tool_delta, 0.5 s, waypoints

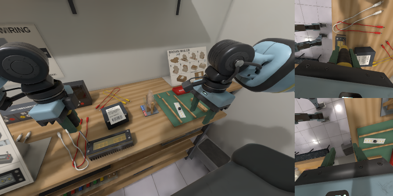R 195 282 248, 0 100 0, -35 0 93, 55. L -246 278 199, 1 100 -1, -24 1 97, 29. Base. Head -21 39. Camera 473, 0 63 78, 100 0 0

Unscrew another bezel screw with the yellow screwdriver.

R500501500 L500498502499499362471 B500500500
